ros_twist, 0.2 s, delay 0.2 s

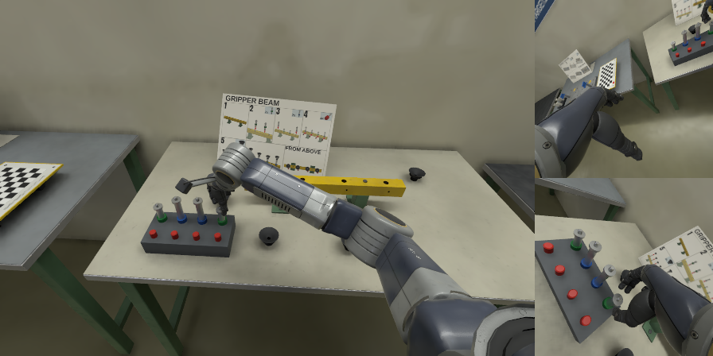R 633 -46 120, 0 0 -100, 98 17 0, 37, tips 15 20 124, 24 72 125, 6 72 125, -10 40 67, -21 39 60. L 327 454 350, 0 0 -100, -100 0 0, 96, tips 15 12 123, 21 -106 124, 4 -106 125, -13 -107 122, -28 -104 102. Base. Head -17 39. Camera 115 -23 626, 74 -23 -63, -29 -96 0

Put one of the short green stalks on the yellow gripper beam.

right_twist: {linear: {x: 0.000, y: -0.001, z: -0.006}, angular: {x: 0.00, y: 0.00, z: 0.00}}
right_gripper: {position: 0.025}
right_thumb: {thumb_x: 0.000, thumb_y: 0.012, thumb_z: 0.000}
right_index: {index_x: 0.000, index_y: -0.012, index_z: 0.000}
right_middle: {middle_x: 0.000, middle_y: -0.016, middle_z: 0.000}
right_ring: {ring_x: 0.000, ring_y: 0.000, ring_z: 0.000}
right_little: {little_x: 0.000, little_y: 0.000, little_z: 0.000}
left_twist: {linear: {x: 0.000, y: 0.000, z: 0.000}, angular: {x: 0.00, y: 0.00, z: 0.00}}
left_gripper: {position: 0.096}
left_thumb: {thumb_x: 0.000, thumb_y: 0.000, thumb_z: 0.000}
left_index: {index_x: 0.000, index_y: 0.000, index_z: 0.000}
left_middle: {middle_x: 0.000, middle_y: 0.000, middle_z: 0.000}
left_ring: {ring_x: 0.000, ring_y: 0.000, ring_z: 0.000}
left_little: {little_x: 0.000, little_y: 0.000, little_z: 0.000}
cmd_vel: {linear: {x: 0.000, y: 0.000}, angular: {z: 0.00}}
head: {pan: 0.00, tilt: 0.00}
